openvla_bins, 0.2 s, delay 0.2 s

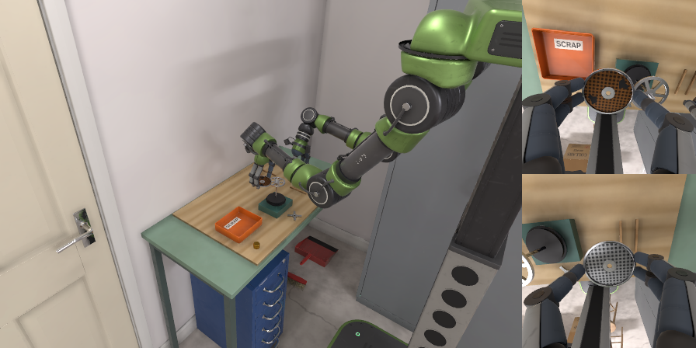R 164 -18 1528, -2 84 54, 61 -42 68, 67, tips 0 -42 145, 12 42 147, -12 41 147. L 6 22 1374, -6 82 56, 61 -42 67, 67, tips 0 42 145, 12 -41 147, -12 -42 147. Base. Camera 1795, 2 -85 -53

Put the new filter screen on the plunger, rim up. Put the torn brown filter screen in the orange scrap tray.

116 136 107 128 128 129 105 128 128 128 128 128 128 128 128 128 109 159 128 132 124 132 106 128 128 128 128 128 128 128 128 128 128 128 128
